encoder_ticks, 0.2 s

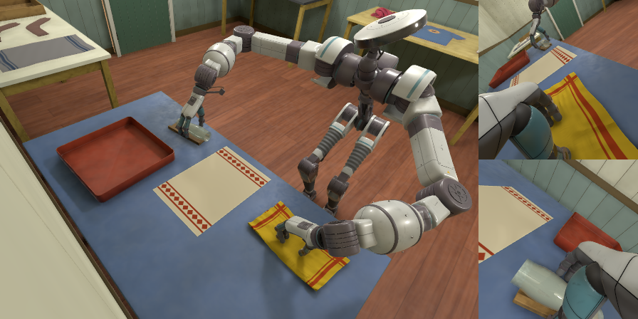R joints 115 81 -83 106 73 -53 25, 731 -486 40, -1 1 -100, 100 10 -1, 82, tips 21 6 153, 30 108 154, 6 109 155. L joints 109 39 -67 69 108 -82 -68, 859 204 21, 1 -1 -100, 6 100 -1, 51, tips 21 -21 153, 30 -94 155, 6 -92 155. Torso joints 292. Base. Camera 1374 351 877, -55 -46 -70, -69 72 8
3358,2967,1106,3259,2880,1440,2334,82,21,6,153,30,108,154,6,109,155,3286,2490,1291,2833,3273,1120,1275,51,21,-21,153,30,-94,155,6,-92,155,292,0,0,2048

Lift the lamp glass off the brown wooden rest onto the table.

3357,2966,1106,3259,2879,1440,2335,73,21,9,153,30,102,154,6,104,155,3285,2488,1289,2830,3271,1120,1273,43,21,-25,153,30,-89,155,6,-87,154,292,0,0,2048
